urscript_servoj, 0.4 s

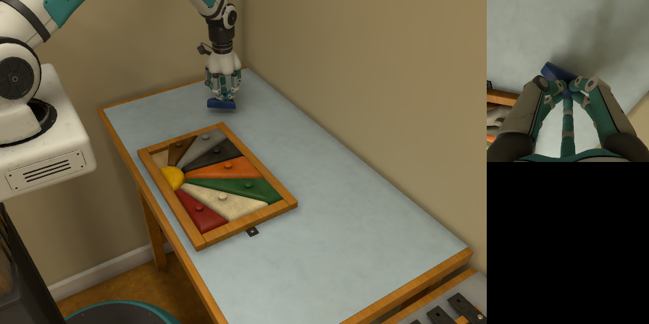R joints -28 60 76 0 44 66, 624 296 61, 0 0 -100, 78 -63 0, 14, tips 0 -17 145, 16 -5 145, 9 12 145, -8 11 145, -14 -4 146. Torso joints 830. Base. Camera 113 -744 763, 37 67 -65, 87 -49 -2
servoj([-0.4817, 1.0498, 1.3272, 0.0031, 0.7609, 1.1580])
rq_move(232)
set_thumb([0.000, -0.017, 0.145])
set_index([0.016, -0.005, 0.145])
set_middle([0.009, 0.012, 0.145])
set_ring([-0.008, 0.011, 0.145])
set_little([-0.014, -0.004, 0.146])
set_torso([0.830])
set_base([0.000, 0.000, 0.0000])

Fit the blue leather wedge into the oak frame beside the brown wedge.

servoj([-0.4843, 0.8669, 1.5752, 0.0029, 0.6953, 0.8647])
rq_move(255)
set_thumb([0.000, 0.005, 0.132])
set_index([-0.014, 0.004, 0.123])
set_middle([-0.009, -0.012, 0.122])
set_ring([0.010, -0.014, 0.122])
set_little([0.017, 0.005, 0.121])
